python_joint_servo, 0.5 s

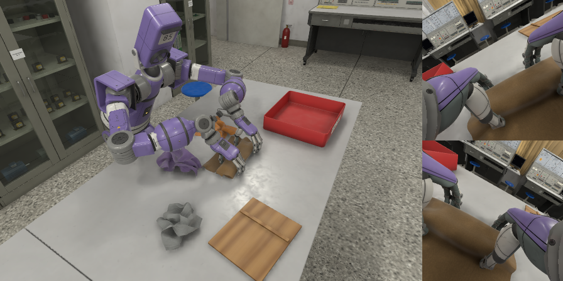R joints 114 45 -78 106 53 -70 65, 608 -119 815, 1 14 -99, 100 1 1, 78, tips 15 0 125, 21 92 126, 4 95 125, -12 92 122. L joints 114 28 -79 101 47 -79 75, 606 12 816, 1 -14 -99, -100 -1 -1, 77, tips 15 -2 124, 21 -92 126, 4 -95 125, -13 -91 122. Torso joints 261. Base. Camera 1009 -853 1543, -45 67 -59, 84 54 -4
right.servo_j([1.990, 0.791, -1.366, 1.847, 0.920, -1.221, 1.142])
right.gripper.move(0.078)
right.move_thumb(0.015, 0.000, 0.125)
right.move_index(0.021, 0.092, 0.126)
right.move_middle(0.004, 0.095, 0.125)
right.move_ring(-0.012, 0.092, 0.122)
left.servo_j([1.993, 0.489, -1.371, 1.755, 0.816, -1.373, 1.315])
left.gripper.move(0.077)
left.move_thumb(0.015, -0.002, 0.124)
left.move_index(0.021, -0.092, 0.126)
left.move_middle(0.004, -0.095, 0.125)
left.move_ring(-0.013, -0.091, 0.122)
torso.move(0.261)
base.move(0.000, 0.000, 0.000)

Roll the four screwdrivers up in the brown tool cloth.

right.servo_j([1.988, 0.790, -1.367, 1.843, 0.925, -1.221, 1.140])
right.gripper.move(0.065)
right.move_thumb(0.015, 0.006, 0.125)
right.move_index(0.021, 0.084, 0.126)
right.move_middle(0.004, 0.087, 0.125)
right.move_ring(-0.012, 0.082, 0.122)
left.servo_j([1.992, 0.489, -1.371, 1.752, 0.819, -1.372, 1.314])
left.gripper.move(0.061)
left.move_thumb(0.015, -0.010, 0.124)
left.move_index(0.021, -0.084, 0.126)
left.move_middle(0.004, -0.087, 0.126)
left.move_ring(-0.012, -0.082, 0.122)
